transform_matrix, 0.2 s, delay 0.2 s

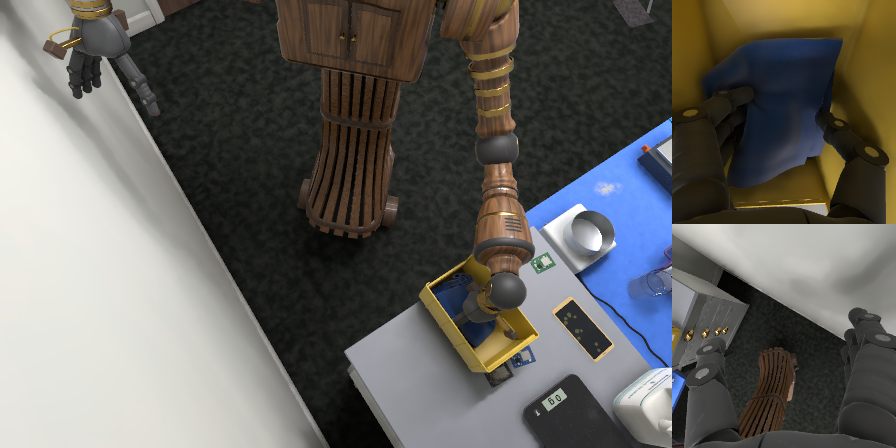R 417 -372 482, 42 2 -91, -18 -98 -11, 126, tips 0 -75 145, 23 74 147, 0 74 147, -23 74 147. L 576 403 34, 5 -5 -100, 71 -70 7, 74, tips 0 46 145, 23 -40 146, 0 -46 146, -23 -45 146. Camera 817 116 1180, -33 -7 -94, -22 98 0
right matrix: 0.887 -0.184 0.423 0.417 -0.214 -0.977 0.023 -0.372 0.408 -0.111 -0.906 0.482; gripper: 0.126; thumb: 0.000 -0.075 0.145; index: 0.023 0.074 0.147; middle: 0.000 0.074 0.147; ring: -0.023 0.074 0.147
left matrix: 0.705 0.708 0.052 0.576 0.709 -0.703 -0.049 0.403 0.002 0.071 -0.997 0.034; gripper: 0.074; thumb: 0.000 0.046 0.145; index: 0.023 -0.040 0.146; middle: 0.000 -0.046 0.146; ring: -0.023 -0.045 0.146

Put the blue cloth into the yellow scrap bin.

right matrix: 0.888 -0.184 0.422 0.419 -0.213 -0.977 0.023 -0.371 0.408 -0.110 -0.907 0.482
left matrix: 0.704 0.708 0.050 0.576 0.710 -0.702 -0.054 0.402 -0.003 0.074 -0.997 0.030; gripper: 0.055; thumb: 0.000 0.035 0.144; index: 0.023 -0.033 0.146; middle: 0.000 -0.037 0.146; ring: -0.023 -0.036 0.146
